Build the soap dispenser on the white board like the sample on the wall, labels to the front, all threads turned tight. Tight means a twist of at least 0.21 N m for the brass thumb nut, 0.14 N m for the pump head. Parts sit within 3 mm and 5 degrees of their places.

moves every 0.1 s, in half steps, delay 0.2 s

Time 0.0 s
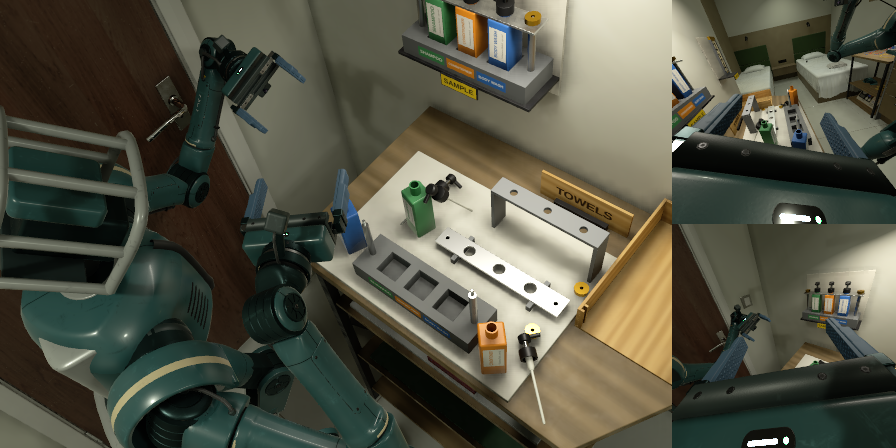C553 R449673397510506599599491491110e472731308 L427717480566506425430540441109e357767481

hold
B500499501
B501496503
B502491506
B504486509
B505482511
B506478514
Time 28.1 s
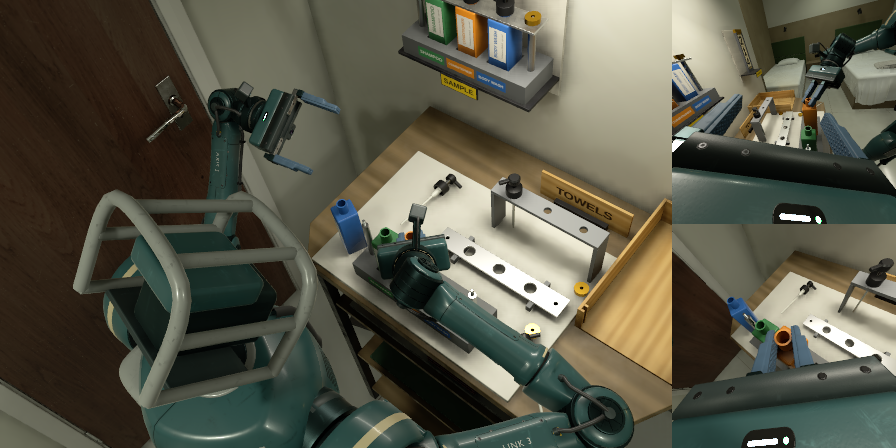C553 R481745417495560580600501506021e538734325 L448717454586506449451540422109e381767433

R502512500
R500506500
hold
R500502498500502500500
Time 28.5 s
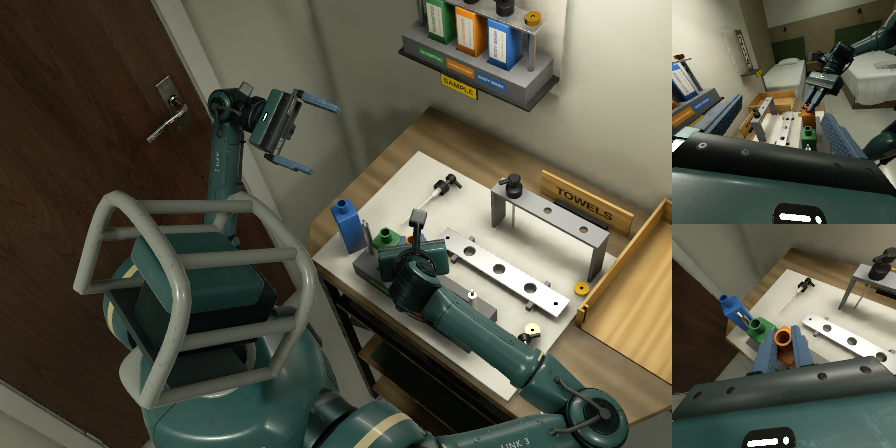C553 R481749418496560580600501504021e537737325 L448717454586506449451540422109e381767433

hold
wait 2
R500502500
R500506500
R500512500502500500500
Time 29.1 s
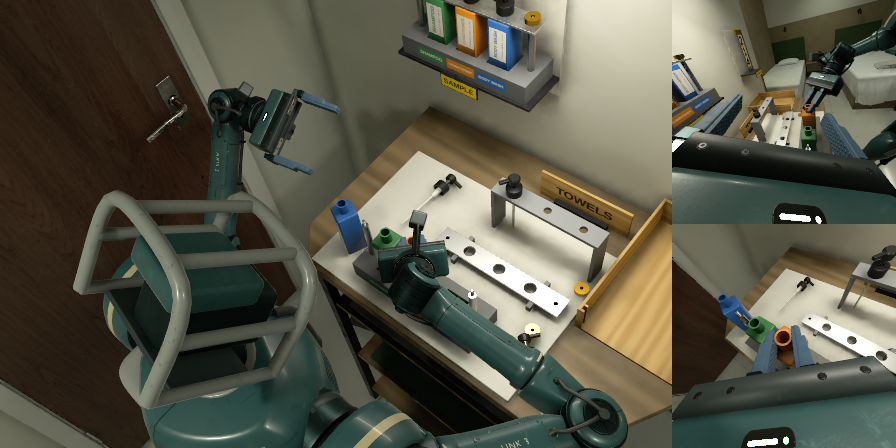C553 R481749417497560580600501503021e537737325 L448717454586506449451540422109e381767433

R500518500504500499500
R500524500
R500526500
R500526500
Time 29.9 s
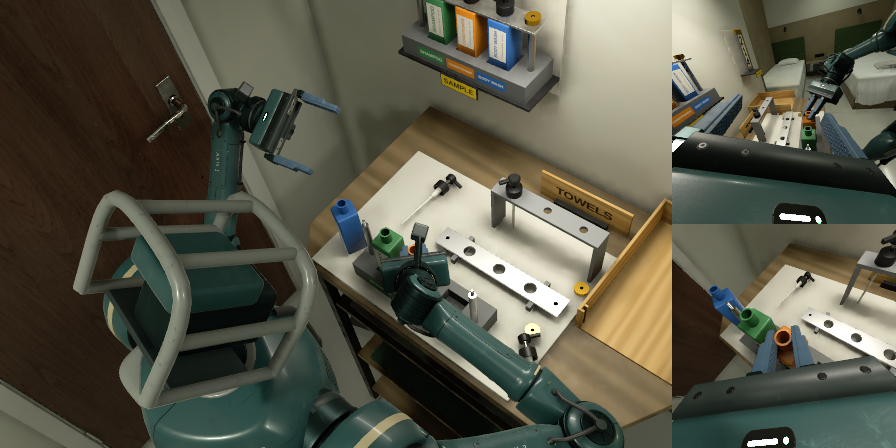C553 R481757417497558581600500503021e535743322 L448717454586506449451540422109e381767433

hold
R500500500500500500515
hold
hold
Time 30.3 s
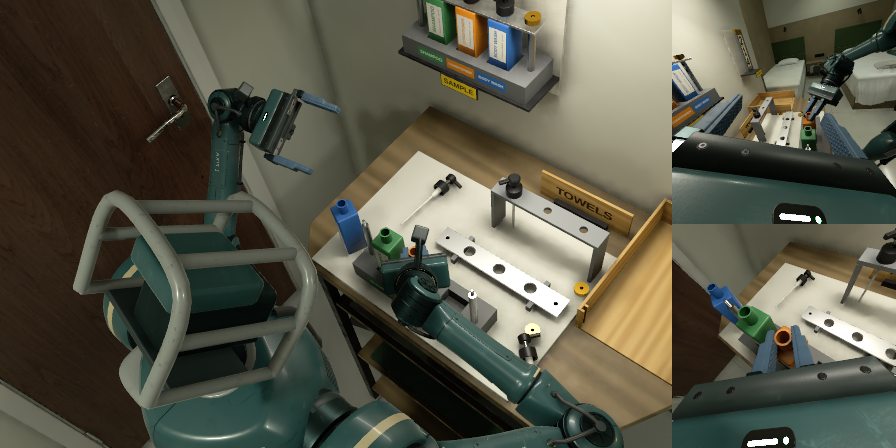C553 R481758417497558581600500503021e535743322 L448717454586506449451540422109e381767433

R500500500
hold
hold
R501490494 L495512503498496508500
R502476484 L488524505498494516460
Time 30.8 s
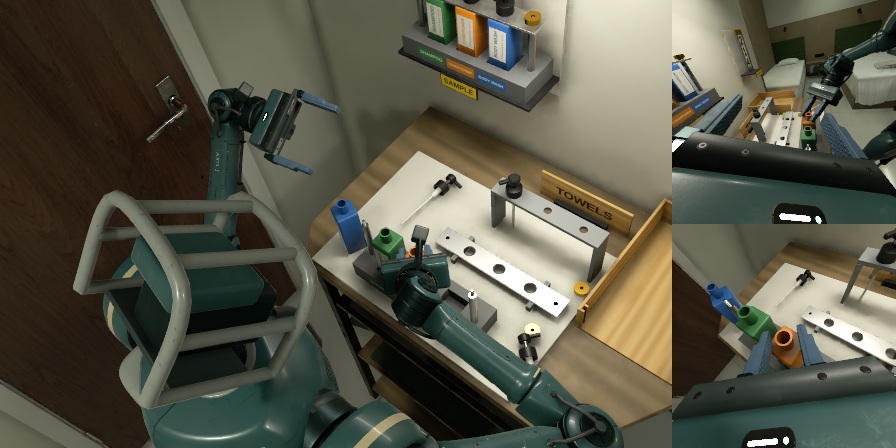C553 R481758417497558581600500503036e535743322 L448717454586506449451540422109e381767433

R508458469500496500500e519466480 L478536507497488528460
R519448457500494500500 L469548509494484540460e429486503
R536450447500488500500 L462552511492480548460e408474504
R551464442500484502500 L458554510492480548464e417470504
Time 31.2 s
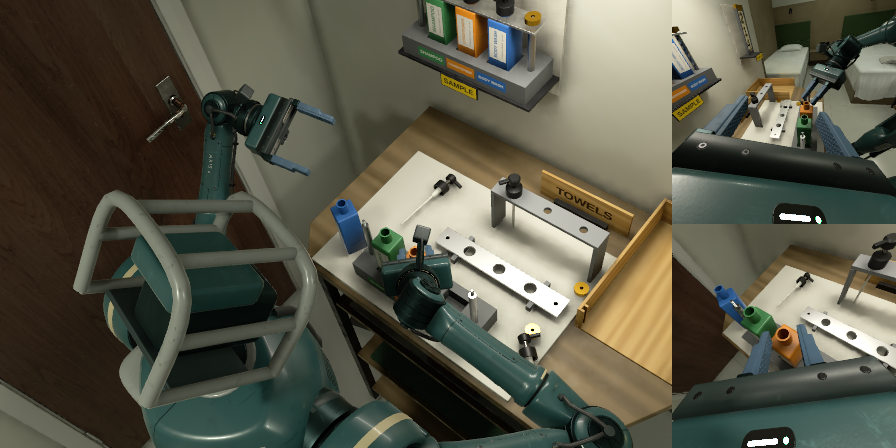C553 R482751413496558581600500505036e537740320 L444723455587519454451530418090e376766433

R568480440500482502500 L461556507493482546500
R579492439502480500500 L468560505493482544500e439472497
R581500439502480500500 L486558499495486536500e443470496
R583502438502480500500 L499556494496490526500e462482495
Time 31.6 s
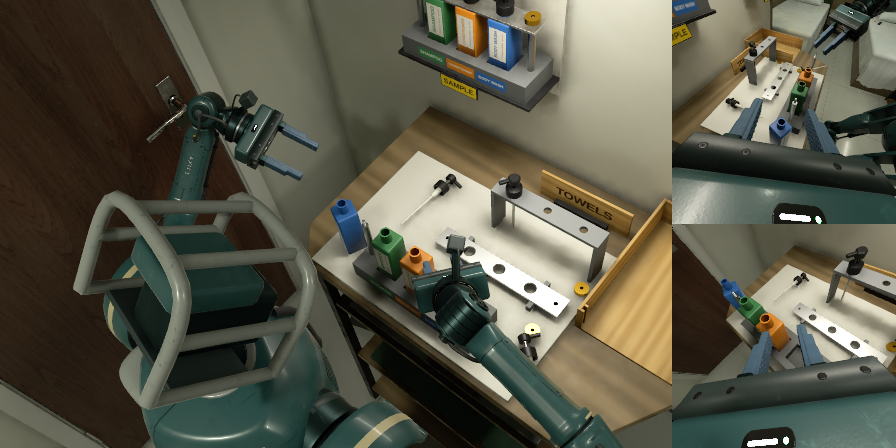C553 R494745400486558580599500517036e543729298 L436735457581546465456509411054e358761433

R583502438500482500500 L508542494499494514500
R585500438500482500500 L512528495
R580498441502482500500 L509516496500500502500
R577498445502482500500 L507510498500500502500
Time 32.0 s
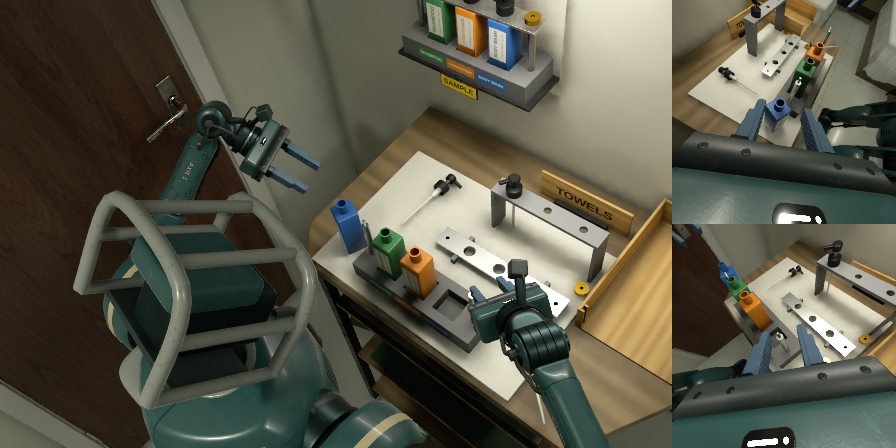C553 R512745387475558578595500530036e538720272 L436745456575558469462500408049e350758432

R567496453502484500500
R555494462500486500500
R537496476500490500500
R522498487500494500500
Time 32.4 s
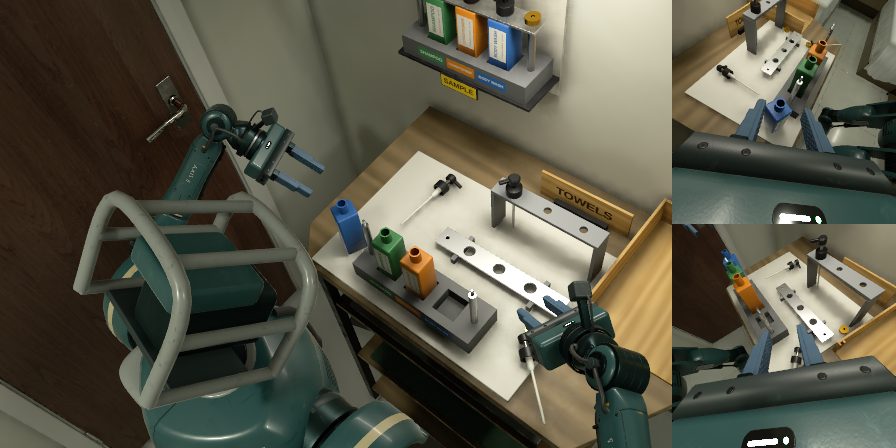C553 R528744376466557575591500541036e533715261 L437747455574559469462499408049e351758432

R510500494500496500500
hold
hold
hold
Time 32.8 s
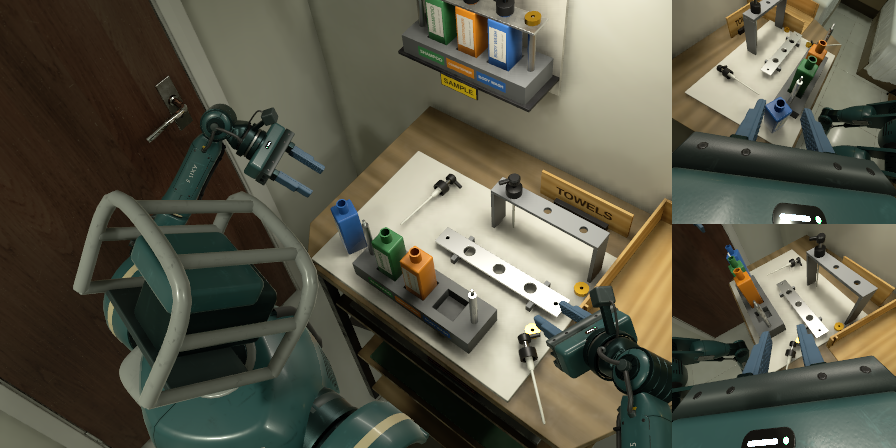C553 R533744373463557573589500546036e532715260 L437747455574559469462499408049e351758432

L505508497
R500500500 L510516494
L518530492
L527540490
L532548487
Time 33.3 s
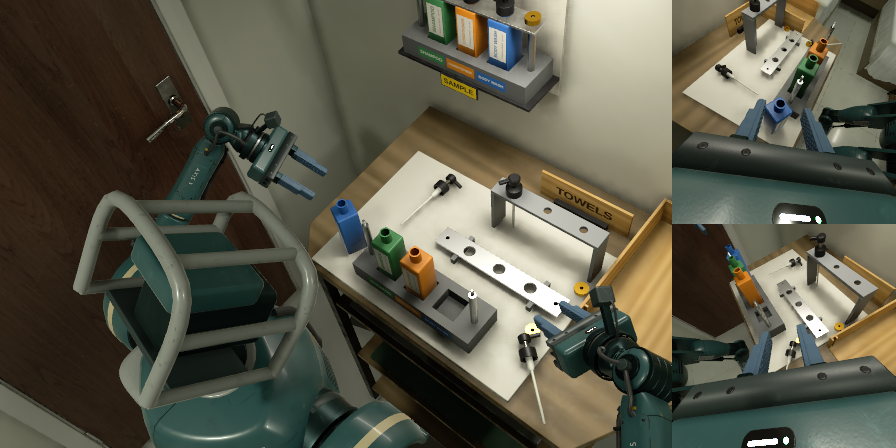C553 R533744373462557573589500546036e532715260 L438749455574559469462500408049e351759431

L532550487
L530546487
L525538490500498500478
L518526494
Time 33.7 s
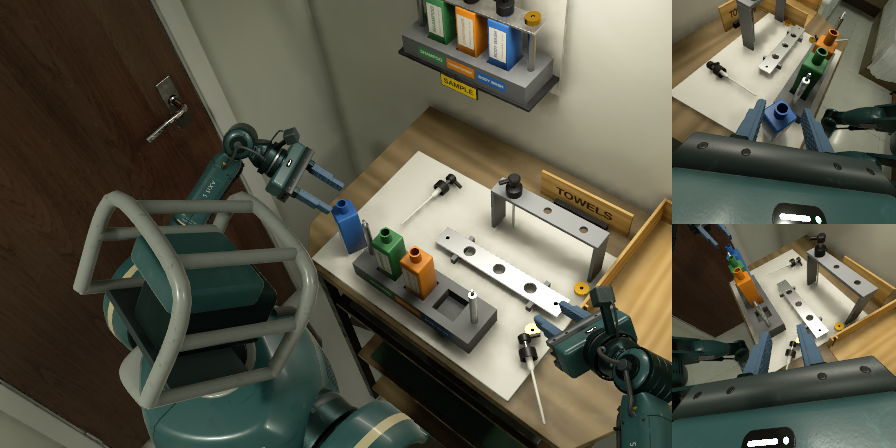C553 R533744373462557573589500546036e532715260 L445760452574559469462499408049e353763428

L509516496
L504506499
hold
hold
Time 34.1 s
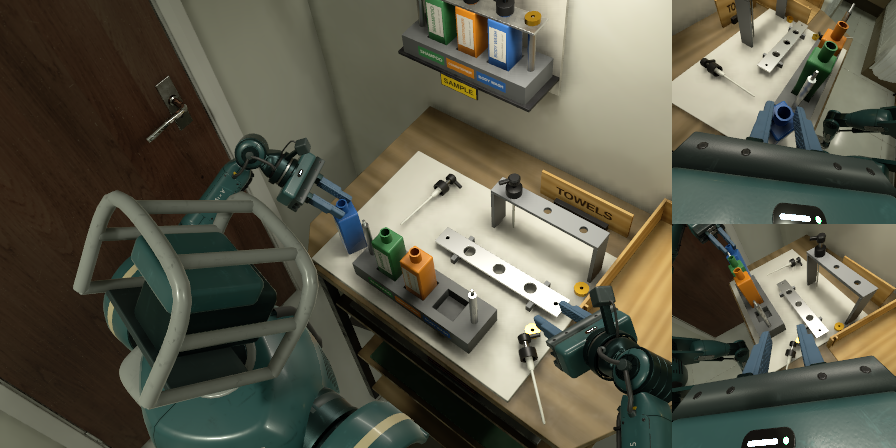C553 R533744373462557573589500546036e532715260 L448765451574559469462499407027e354766426

hold
hold
hold
L500500500500500500489
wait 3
L502492500
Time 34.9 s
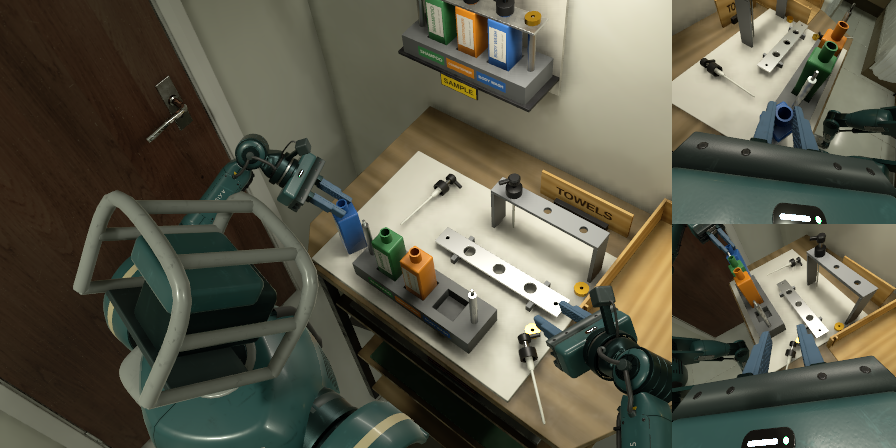C553 R533744373462557573589500546036e532715260 L449765451574559469462499407020e355766426

L504478501500500500495e511498507
L517458506500498500500e524492520
L537438515500492500500e542482539
L559432512500488500500
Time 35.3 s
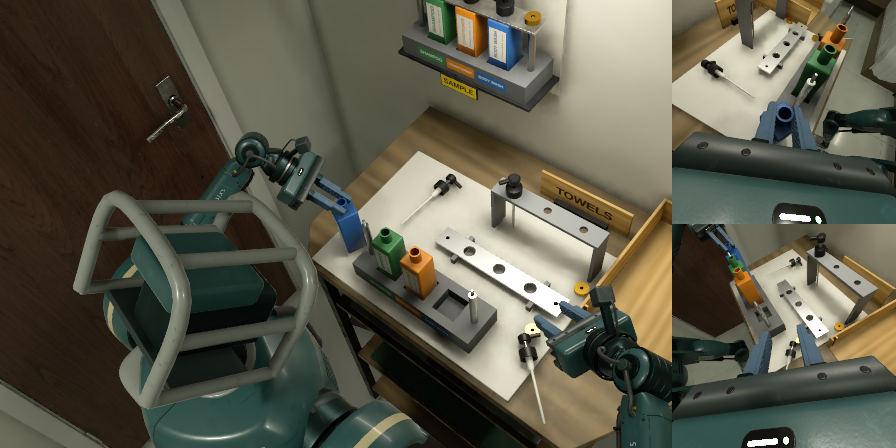C553 R533744373463557573589500546036e532715260 L449763451574559469462499407020e356766427

L577436498500486498500
L588446478500486498500
L590460462500486498500
L588472452500486498500e577502506
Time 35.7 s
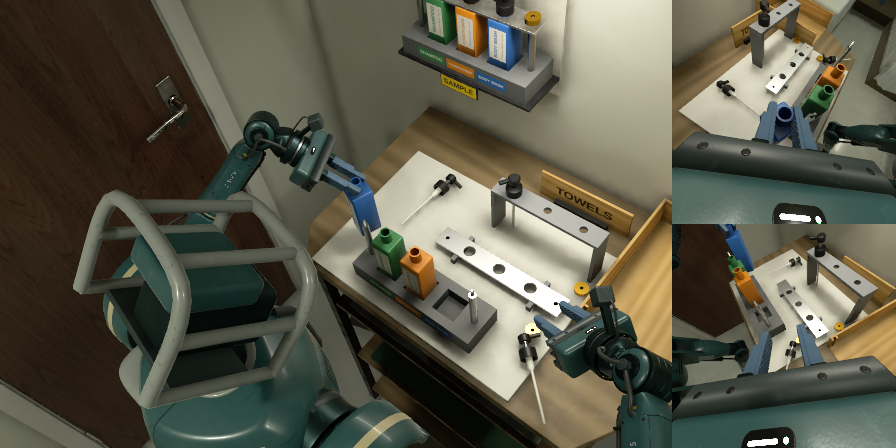C553 R533744373463557573589500546036e532715260 L461749452576559475469499405020e367762436

L586478443500486500500e580504501
L584480436500486500500e579502497
L580482433500486498500e580500493
L575480430499486498500e579498486
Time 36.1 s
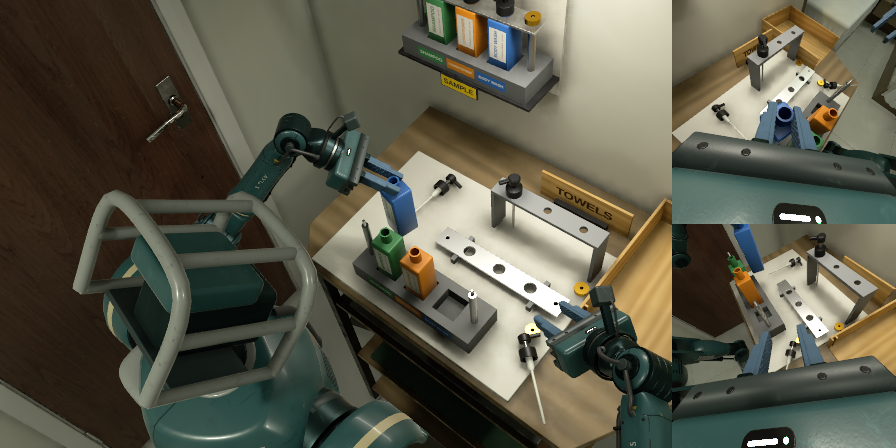C553 R533744373463557573589500546036e532715260 L480743443578560483479500402020e384761438

L571480427498486500500e582494483
L559484420500486500500e577496478
L542492411500484500500e567502469
L517508412500484500500
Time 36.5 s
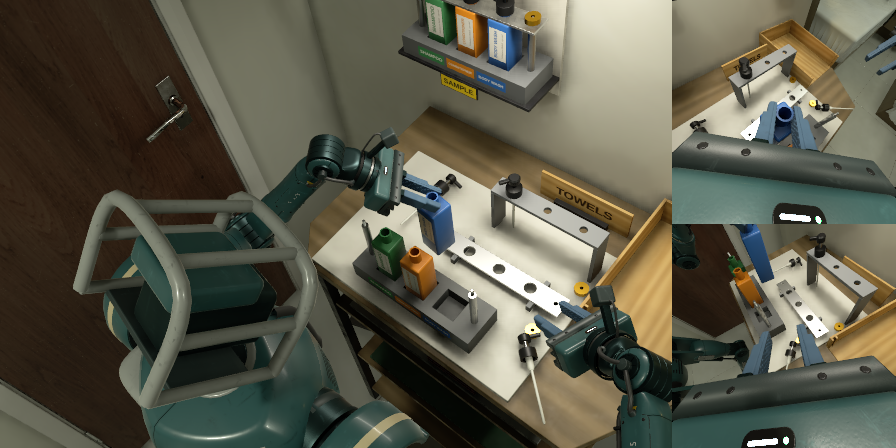C553 R533744373463557573589500546036e532715260 L497738427580560491490500401020e401760436

L489530419498486500500
L473544440498490500500
L473546458
L481540477500498500500
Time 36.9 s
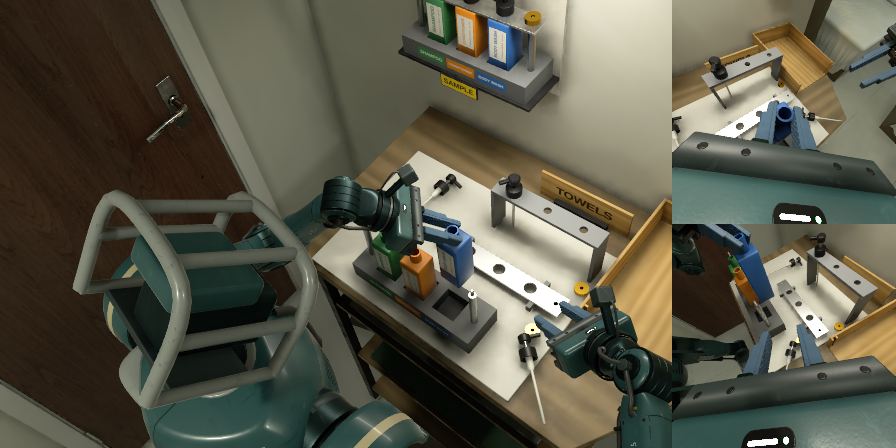C553 R533744373462557573589500546036e532715260 L502740409580560501501500400020e411763429

L490530489
L497518497
L500512500
hold
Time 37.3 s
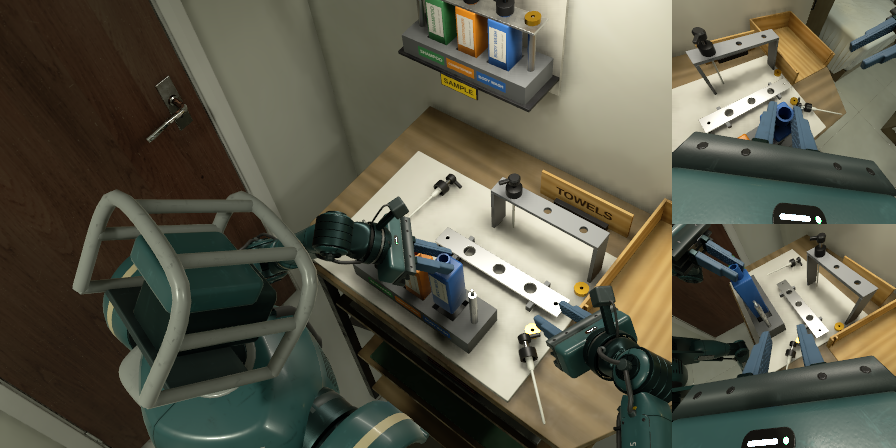C553 R533744373462557573589500546036e532715260 L497749403580559503504500400020e405769425

L500502500
hold
hold
L502504500
L501508502
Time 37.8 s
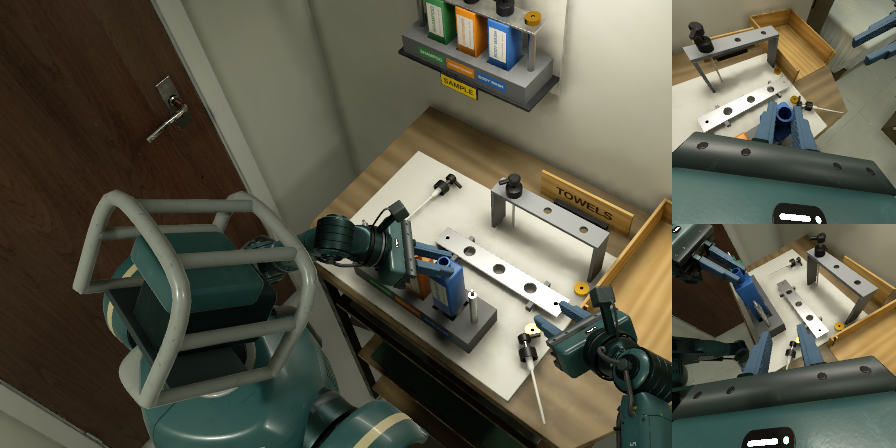C553 R533744373462557573589500546036e532715260 L497750403580559503504500400020e404769425

L501514502500500502500
L501520504
L501524502
L500526502
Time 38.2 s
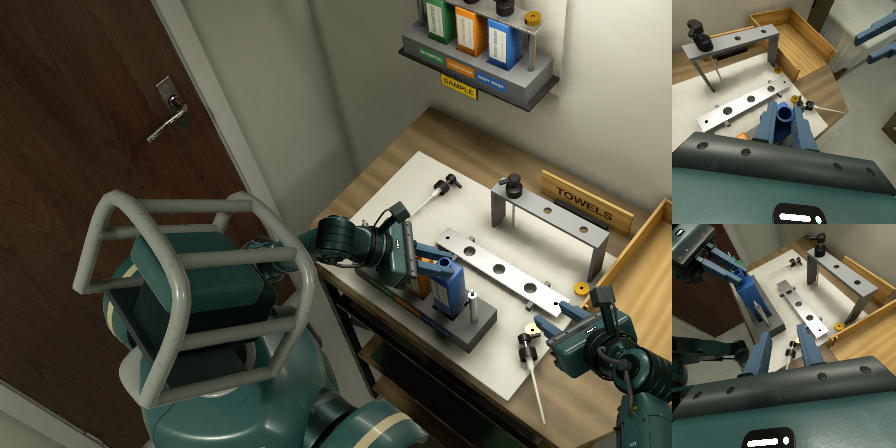C553 R533744373462557573589500546036e532715260 L498752403580560503504500400020e403770425

L500526500
L500524500
L500518500
L500510500
